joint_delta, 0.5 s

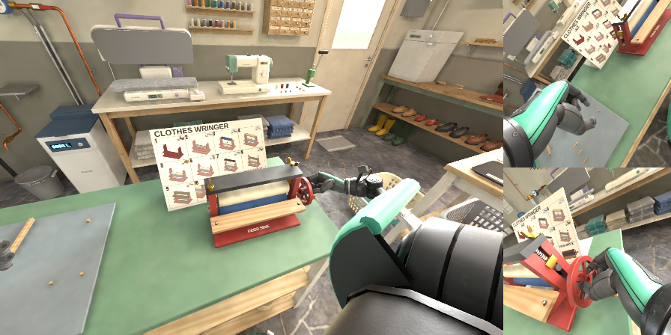R joints 156 134 -146 73 127 -64 -21, 362 -520 83, 31 84 -45, 94 -34 1, 6, tips 18 34 123, 15 65 124, 6 45 63, -11 43 56, -22 41 51. L joints 105 80 -97 128 90 -55 6, 419 198 252, 0 0 -100, -73 68 0, 14, tips 15 -27 124, 15 -68 125, 7 -43 74, -10 -41 66, -22 -39 59. Torso joints 284. Base. Head -36 35. Camera 108 -52 571, 61 -48 -63, -59 -81 5

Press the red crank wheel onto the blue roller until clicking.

R496499493523493505507494t505539478i512452470m500500500r500500500l501499501 L500500500500500500500501t500500500i500501500m500500500r500500500l500500500 B500500500
